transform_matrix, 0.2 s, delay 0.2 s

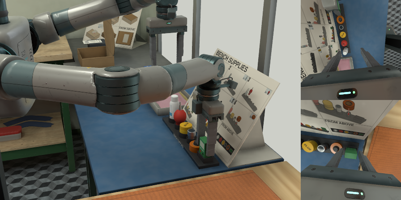R 701 -250 58, -1 0 -100, 20 -98 0, 63. L 603 -30 258, 0 0 -100, -98 -21 0, 80. Base. Camera 459 -1288 656, 6 92 -38, 100 -7 -2
right matrix: 0.979 0.202 -0.005 0.701 0.202 -0.979 0.001 -0.250 -0.005 -0.002 -1.000 0.058; gripper: 0.063
left matrix: 0.210 -0.978 -0.001 0.603 -0.978 -0.210 0.000 -0.030 0.000 0.001 -1.000 0.258; gripper: 0.080
base: 0.000 0.000 0.000

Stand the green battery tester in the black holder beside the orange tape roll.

right matrix: 0.979 0.202 -0.006 0.679 0.202 -0.979 0.003 -0.255 -0.006 -0.004 -1.000 0.106; gripper: 0.080
left matrix: 0.210 -0.978 0.000 0.603 -0.978 -0.210 0.000 -0.030 0.000 0.001 -1.000 0.258
